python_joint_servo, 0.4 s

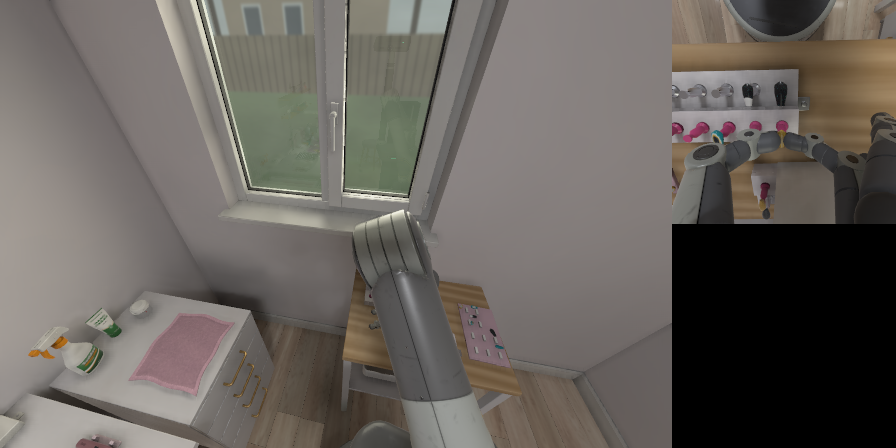R joints -47 44 -40 120 41 40 -137, 508 98 65, 0 0 -100, -10 100 0, 3, tips 0 -17 158, 30 115 165, 0 9 160, -30 115 165. Torso joints 769. Base. Camera 20 187 891, 74 28 -62, 35 -94 0
arm.servo_j([-0.815, 0.776, -0.700, 2.087, 0.723, 0.707, -2.383])
arm.gripper.move(0.003)
arm.move_thumb(0.000, -0.017, 0.158)
arm.move_index(0.030, 0.115, 0.165)
arm.move_middle(0.000, 0.009, 0.160)
arm.move_ring(-0.030, 0.115, 0.165)
torso.move(0.769)
base.move(0.000, 0.000, 0.000)

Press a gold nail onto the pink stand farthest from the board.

arm.servo_j([-0.820, 0.771, -0.704, 2.090, 0.718, 0.708, -2.379])
arm.gripper.move(0.000)
arm.move_thumb(0.000, -0.013, 0.157)
arm.move_index(0.030, 0.114, 0.165)
arm.move_middle(0.000, 0.004, 0.158)
